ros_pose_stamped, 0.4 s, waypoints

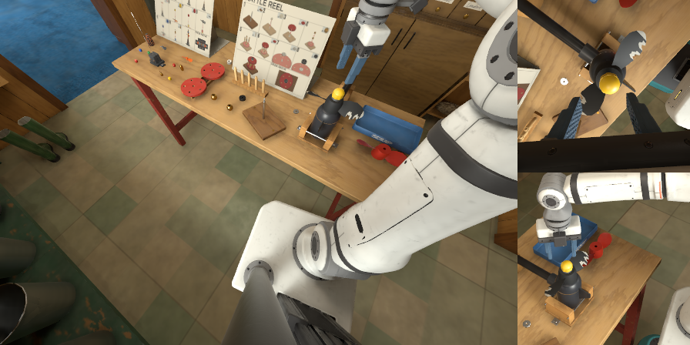R 503 113 286, -1 -1 -100, -87 -49 1, 56. Camera -19 172 602, 40 16 -90, 36 -93 0
pose: {position: {x: 0.5027, y: 0.1128, z: 0.2855}, orientation: {x: 0.864, y: -0.503, z: -0.001, w: 0.004}}
gripper: {position: 0.0564}

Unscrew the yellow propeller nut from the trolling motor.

pose: {position: {x: 0.4949, y: 0.1046, z: 0.2266}, orientation: {x: 0.864, y: -0.503, z: -0.005, w: 0.001}}
gripper: {position: 0.0484}
